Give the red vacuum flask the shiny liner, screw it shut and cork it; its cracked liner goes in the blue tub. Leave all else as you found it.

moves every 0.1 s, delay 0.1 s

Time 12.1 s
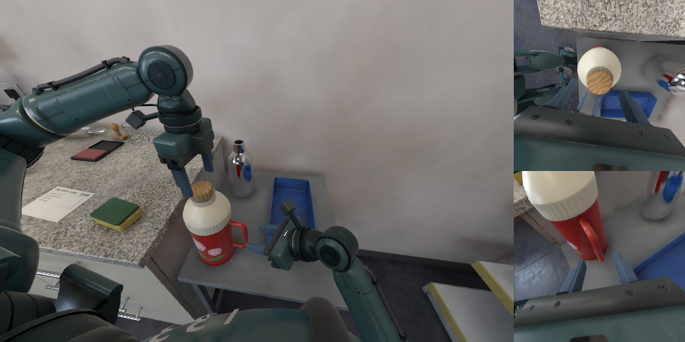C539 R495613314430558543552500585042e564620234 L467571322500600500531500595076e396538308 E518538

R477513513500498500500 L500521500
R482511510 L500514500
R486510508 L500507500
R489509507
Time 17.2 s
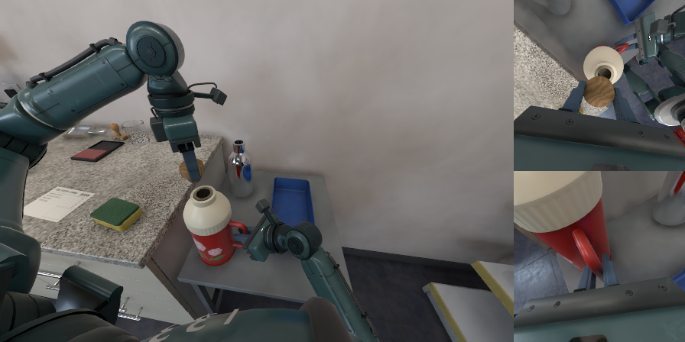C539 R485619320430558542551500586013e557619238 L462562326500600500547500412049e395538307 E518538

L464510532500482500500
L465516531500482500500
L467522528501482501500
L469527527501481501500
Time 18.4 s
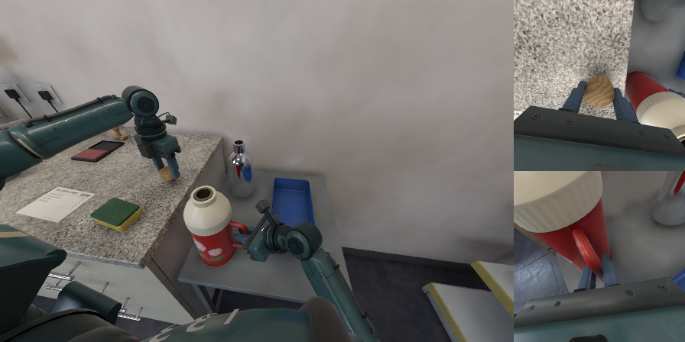C539 R485620320430558542551500586013e557620238 L432590352500600500591500460049e384546296 E518538

L501507500
hold
hold
hold
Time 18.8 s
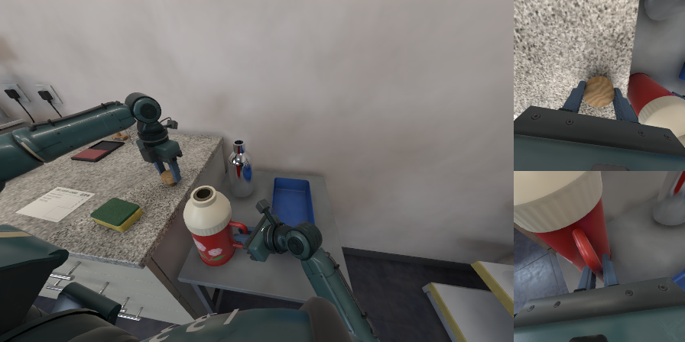C539 R485620320430558542551500586013e557620238 L432592352499600500591500460049e384547296 E518538

L500500500500500500521
hold
hold
hold
hold
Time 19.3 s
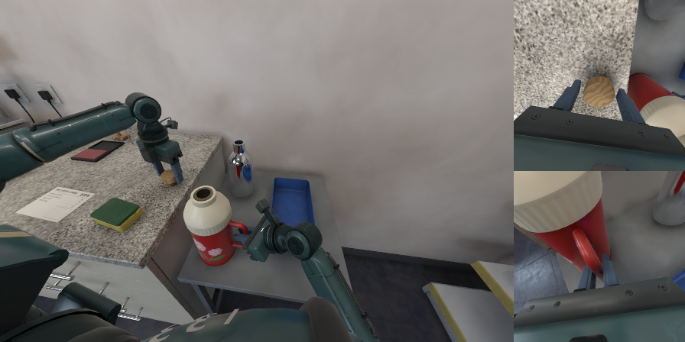C539 R485620320430558542551500586013e557619238 L432592352499600500591500460070e384547296 E518538

hold
L500494500
L500484500
L505472496500503500508
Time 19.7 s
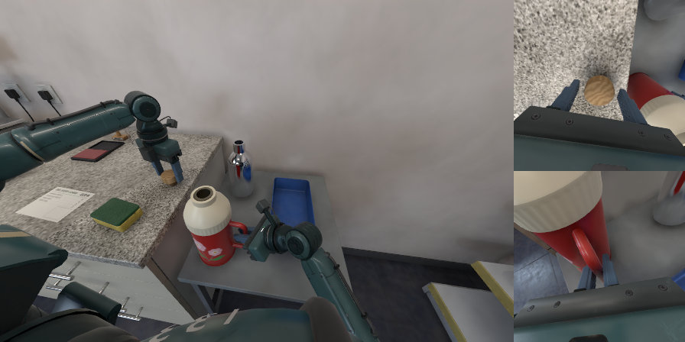C539 R485620320430558542551500586013e557620238 L432589352499600500592500460070e384546296 E518538

L513464490500509500500
L521462482500514500500
L527466476500517500500
L532473472500519500500
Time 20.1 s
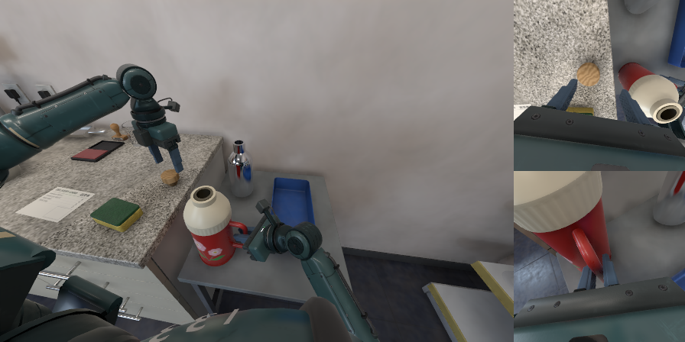C539 R485620320430558542551500586013e557620238 L440574345499600500582501443078e387543299 E518538

L535479470499519500500e510490511
L537485468499519500500
L538492467499519500500
L537501468499518499500
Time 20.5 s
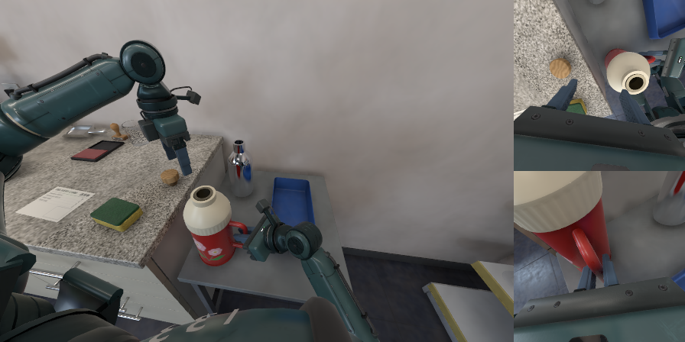C539 R485619320430558542551500586013e557619238 L455567332499600500563501422078e392540304 E518538

L533510472500517499500
L525515478500514499500
L515516487499510500500
L507512494499505500500
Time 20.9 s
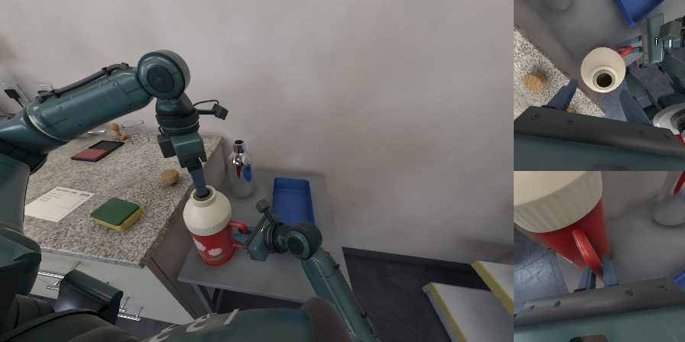C539 R485619320430558542551500586013e557619238 L466572322499600500545500411078e397541309 E518538

hold
hold
L500500501
hold
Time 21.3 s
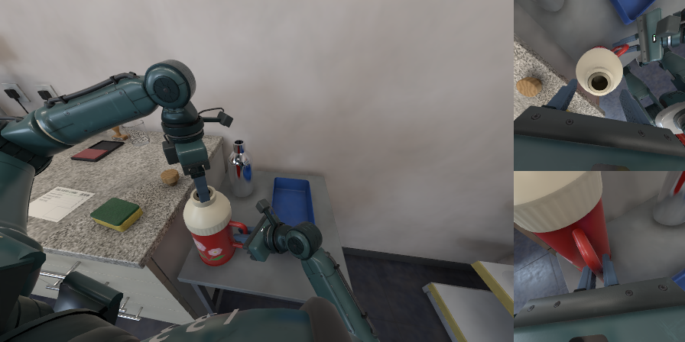C539 R485619320430558542551500586013e557619238 L467573322500600500544500410078e397541309 E518538

L500500500500501500500
L500501500
L501507500500500500500
L501513501500499500496
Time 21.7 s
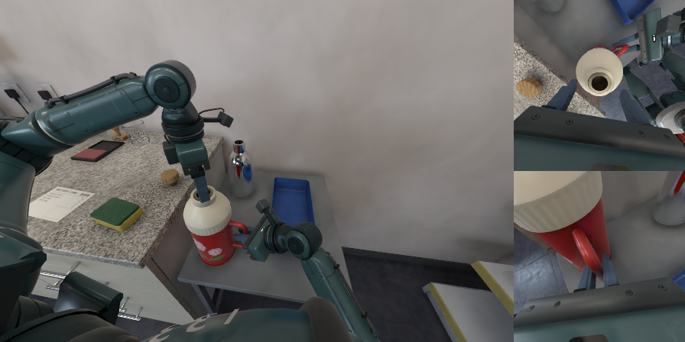C539 R485619320430558542551500586013e557619238 L467575322500600500544500410078e397542309 E518538

L501516501
L500516500500500500500
L500513500
L500509500
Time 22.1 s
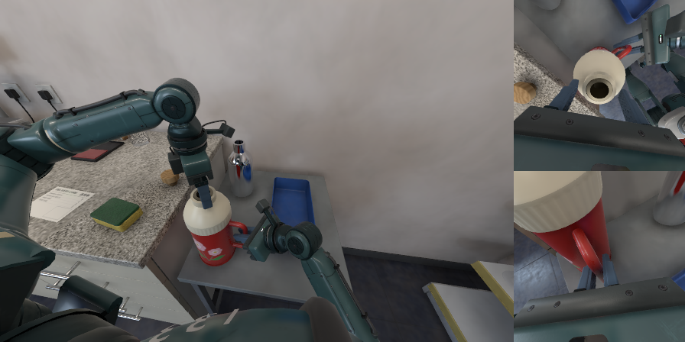C539 R485619320430558542551500586013e557619238 L467581322500600500544500410074e396544308 E518538

L500505500
hold
hold
L500500500500500500470
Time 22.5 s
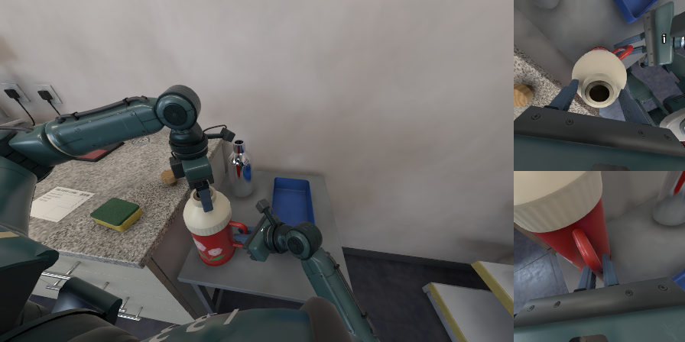C539 R485619320430558542551500586013e557619238 L467582322500600500544500410074e396545308 E518538

hold
hold
hold
hold
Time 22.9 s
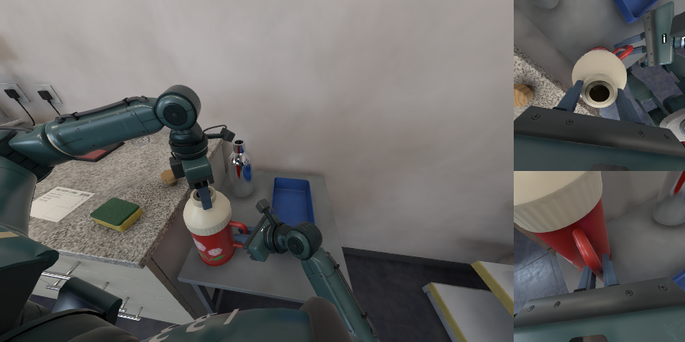C539 R485619320430558542551500586013e557619238 L467582322500600500544500410058e396545308 E518538

hold
L500499500500492500500
L500499500500483500500
L500499501500473500500e499496499
L500499501500465500500
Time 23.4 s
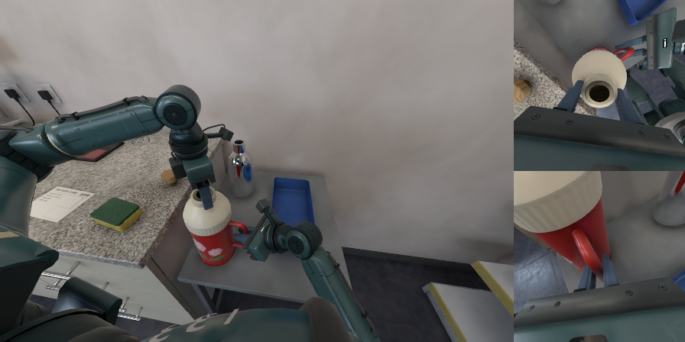C539 R485619320429557541550500586013e557619238 L467582322500600500557500418058e396544308 E518538

L500499502500454500500
L500499502501446500500
L500500501501443500500
L500500501501444500500e497495498
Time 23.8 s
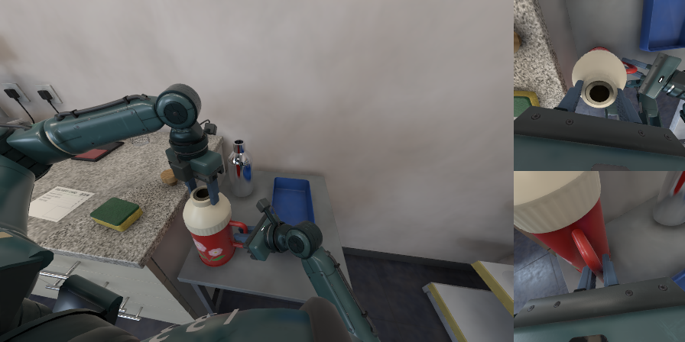C539 R485619320430557542551500586013e557619238 L467582322499600499596500472057e396544308 E518538

L500500501501444499500
L500500501501444500500
L501499501501445500500
L501499501501445500500
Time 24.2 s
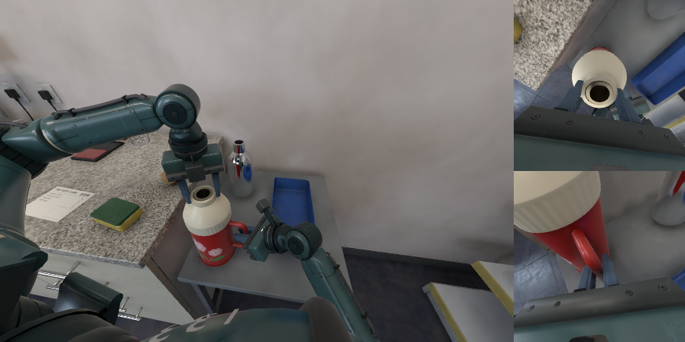C539 R485619320430557542551500586013e557620238 L467582322499600499586501552057e396542308 E518538

L501500501501445500500e498496499
L501500501501445499500
L501500501501444499500
L501500501501444500500
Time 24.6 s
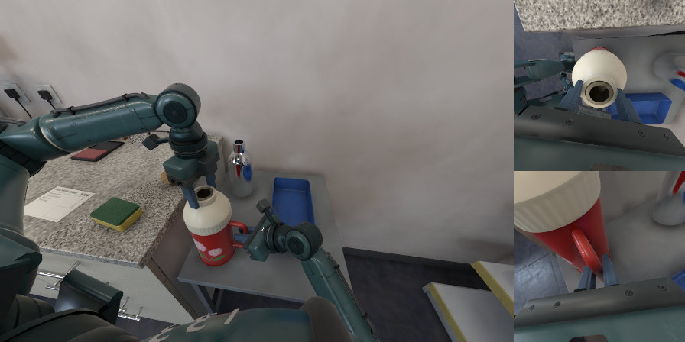C539 R485619320430557542551500586013e557620238 L467582322499600499522501598057e395541308 E518538

L501500502501445500500
L501500502501445500500e498496499
L500500501501445499500
L500500501501445500500
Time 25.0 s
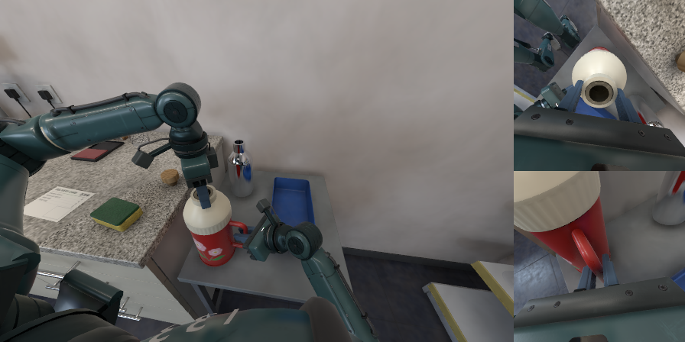C539 R485619320430557542552500586013e557620237 L467582322499600499444500583057e395540308 E518538

L501500502501444500500
L501500502501444500500
L500500501501445500500e498494498
L500500501501445500500
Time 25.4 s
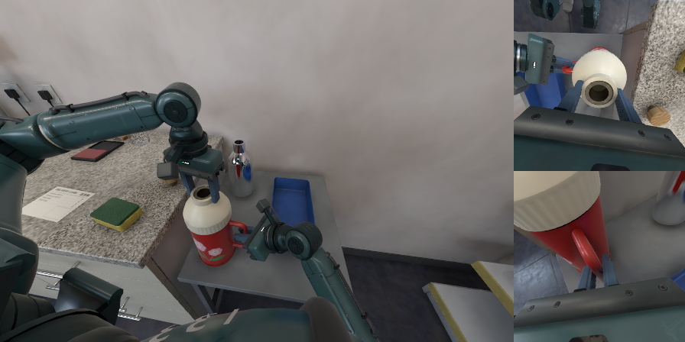C539 R485619320430557542552500586013e557620238 L467581322499600499401500515057e395539307 E518538

L500500502501445500500
L500500502501444500500
L500500502501444500500
L500500501501445500500
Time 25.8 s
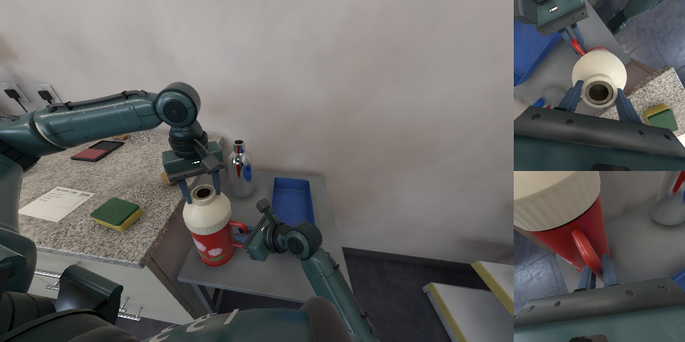C539 R485619320430557542552500586013e557620238 L467581322500600499421499438057e395538307 E518538

L500500501501445500500e499497499
L500500501501448500500
L500500501501467500500
L500500501501488500500
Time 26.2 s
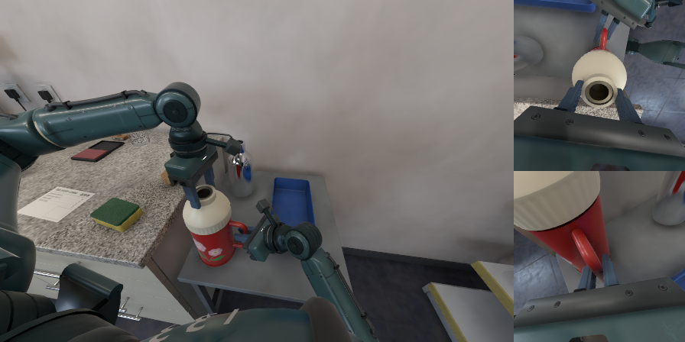C539 R485619320430557542551500586013e557620237 L467581322500600499485499401057e395538307 E518538

hold
hold
L500500502501500500512
hold
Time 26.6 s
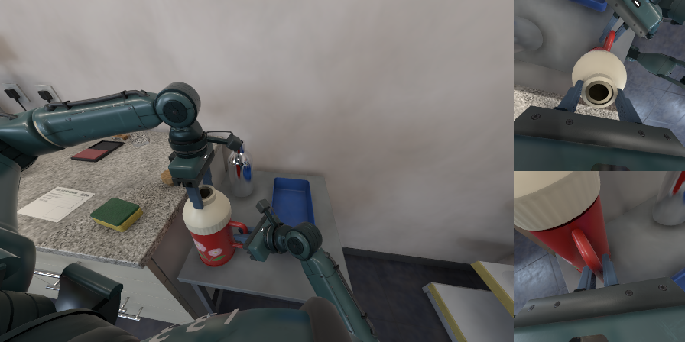C539 R485619320430557542551500586013e557620237 L467581321500600499489499401057e395538307 E518538

hold
L499500500500500500500
L499500500500512500500
L500500500500534500500
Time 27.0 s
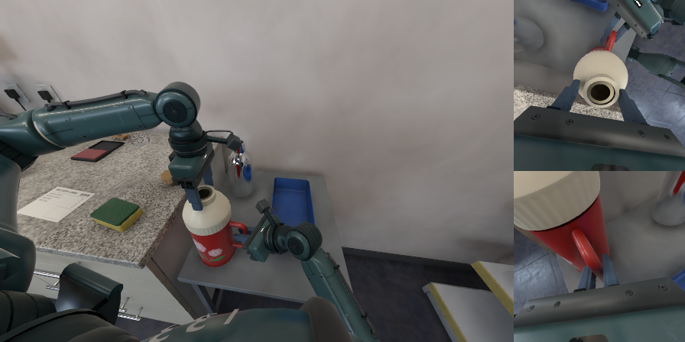C539 R485619320430557542551500586013e557620237 L467581322500600500483500401069e395538307 E518538

L500500500500550500500e500501500
L500500500500555500500
L500500500500555500500
L500500500500556500500e500501500
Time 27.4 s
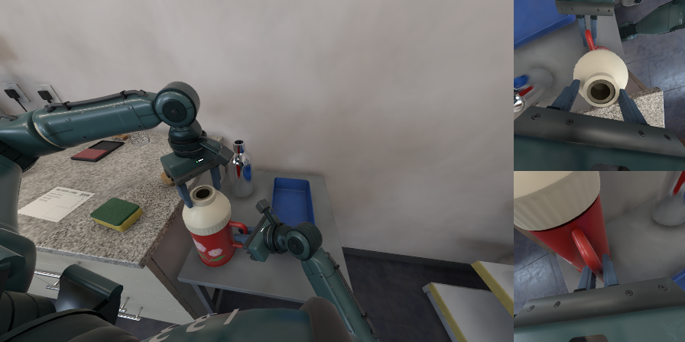C539 R485619320430557542551500586013e557620237 L467581322500600500419500441069e395539307 E518538

L500501500500556500500
L500500500500555500500
L500500500500555501500
L500500500500556500500e502501501
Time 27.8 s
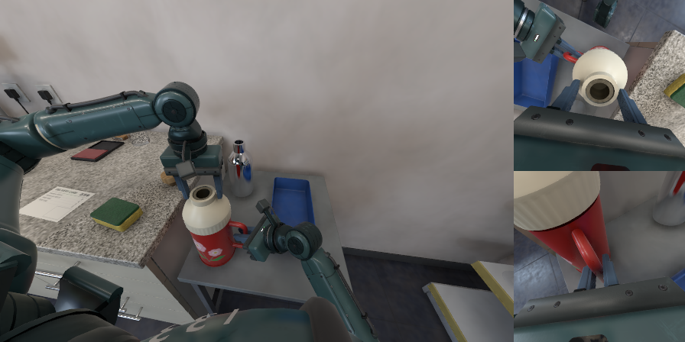C539 R485619320430557542551500586013e557620237 L467581322500600500402500519069e395540307 E518538

L500500500500556500500
L500500500500555500500
L500500500500555500500
L500500500500556500500e501499500
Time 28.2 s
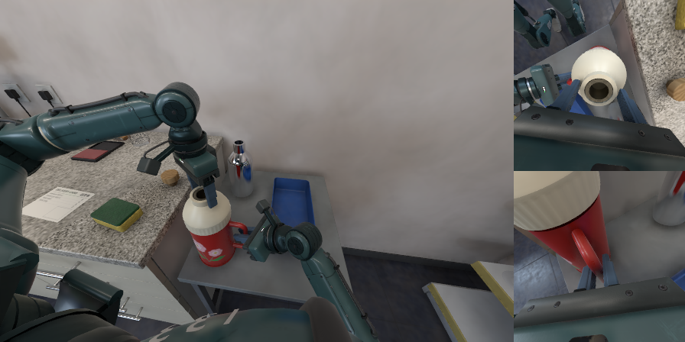C539 R485620320430557542551500586013e557620237 L467581322500600500448500585069e395541308 E518538

L500500500500556500500
L500500500500555500500
L500500500500555501500
L500500500501556500500
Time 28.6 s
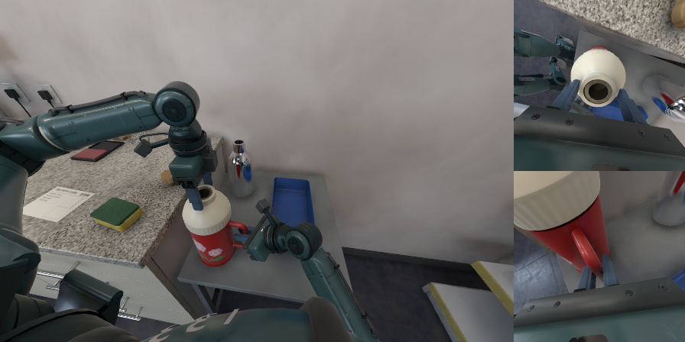C539 R485619320430557542551500586013e557620238 L467581322500600499527501596069e396541308 E518538

L500500500500555500500
L500500500500555500500e500500500
L501500500500555500500
L500500500501556500500
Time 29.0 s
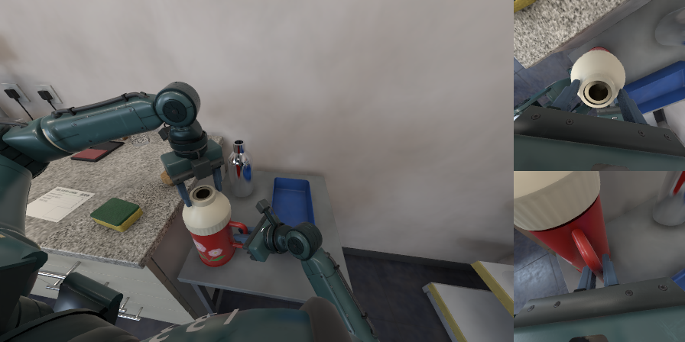C539 R485620320430557542551500586013e557620237 L467581322500600500589500546069e396542308 E518538

L500501500500556500500
L500500500500555500500
L500500500500555500500e501499500
L500500500500556500500
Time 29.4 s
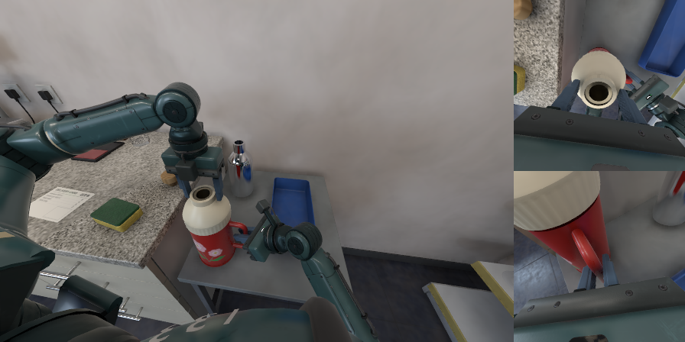C539 R485620320430557542551500586013e557620237 L467581322500600500594500466069e396543308 E518538

L500500500500556500500
L500500500500555500500
L500500500500543500500
L500500500500521500500
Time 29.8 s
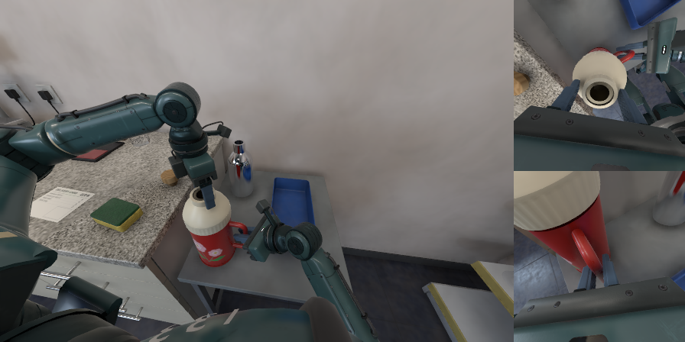C539 R485620320430557542551500586013e557620237 L467581322500600500545500411069e396545309 E518538

L500500500500506500500
hold
L500500500500500500475
hold
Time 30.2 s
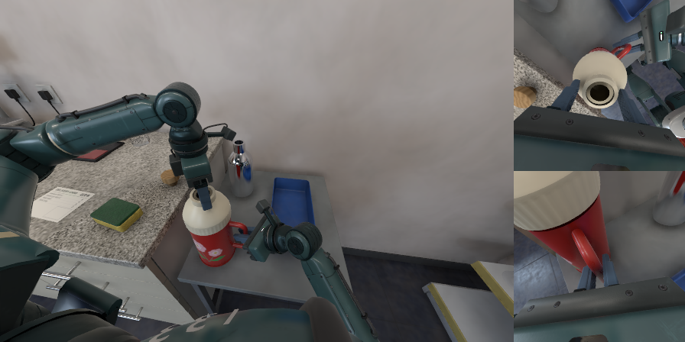C539 R485620320430557542551500586013e557620237 L467581322500600500540500408063e396545309 E518538

hold
hold
L499500501500487500500
L499500501500465500500e498496498
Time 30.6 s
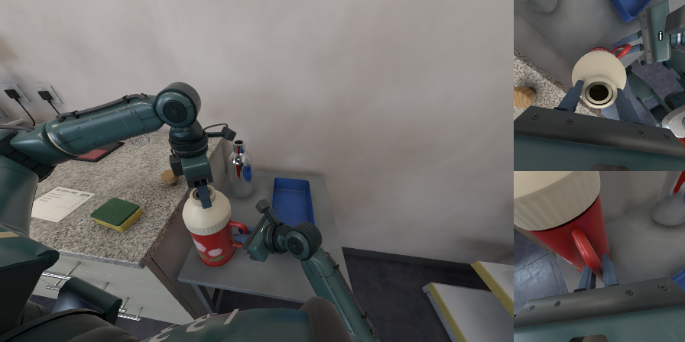C539 R485620320430558542551500586013e557620238 L467581322500600500546500411057e396545309 E518538

L499500501500449500500
L500500501500444500500
L500500501500444500500
L500500500500445500500
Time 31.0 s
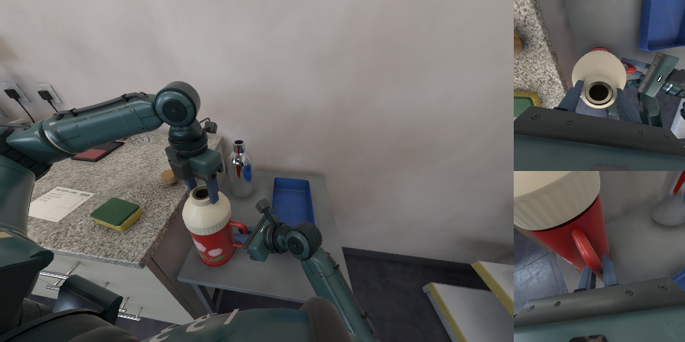C539 R485619320430557542551500586013e557620238 L467581322500600500595500469057e396543308 E518538

L500500500500444500500e500494499
L500500500500444500500
L501500500500444500500
L501500500500444499500
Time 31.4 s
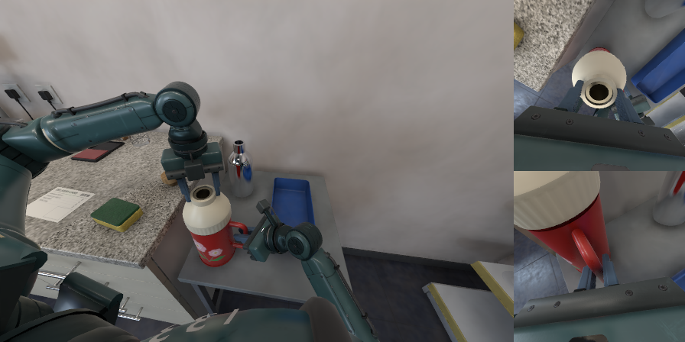C539 R485620320429557542551500586013e557620237 L467581322499600500587501549057e396542308 E518538

L501500500501444499500
L501500500501445499500
L501500501501445499500e498495498
L502500501501444499500
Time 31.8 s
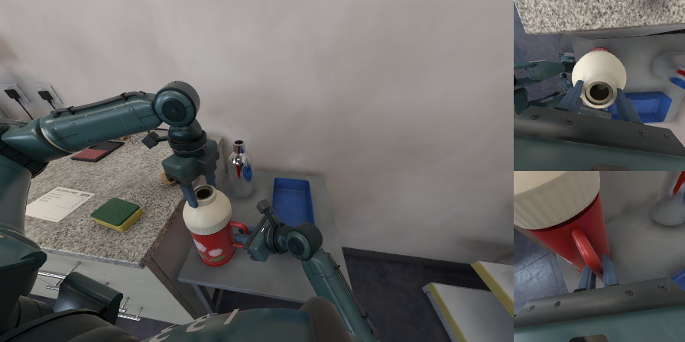C539 R485620320429557542551500586013e557620237 L467581322499600499523501597057e395541308 E518538

L502500501501444499500
L502500501501444499500
L501501502501444499500
L501501502501444499500e499495498
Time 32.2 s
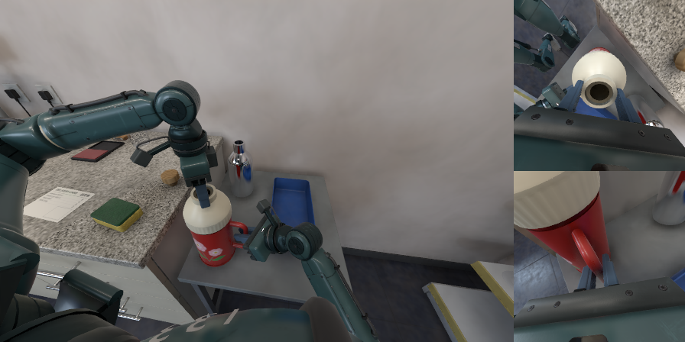C539 R485620320430557542551500586013e557620237 L467581321499600499444500583057e396541308 E518538

L501501502501444499500
L501501502501444500500
L501501502501444500500
L500501502501444500500
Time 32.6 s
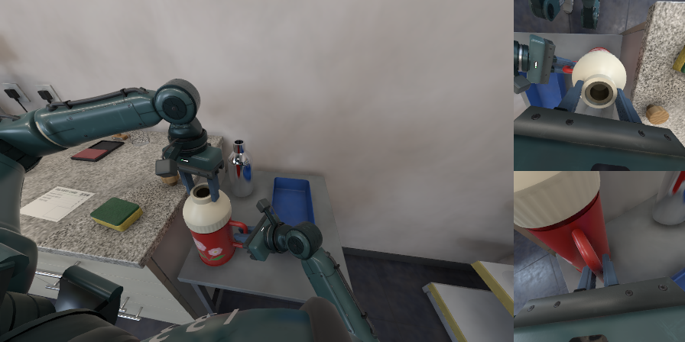C539 R485619320430557542552500586013e557620238 L467580321499600499401500515057e395539308 E518538

L500501502502444500500
L500501502501444500500e498495498
L500501502501444500500
L499501502501444500500
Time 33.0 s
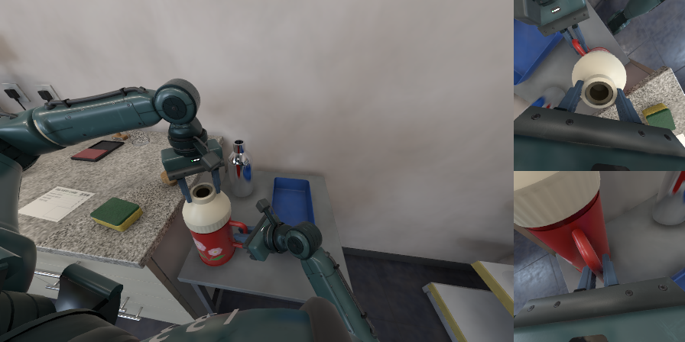C539 R485619320430558542552500586013e557619238 L467580322500600499422499438057e395537307 E518538

L499501502501444500500
L499501502501444500500
L499501502501457500500
L499501501501479500500
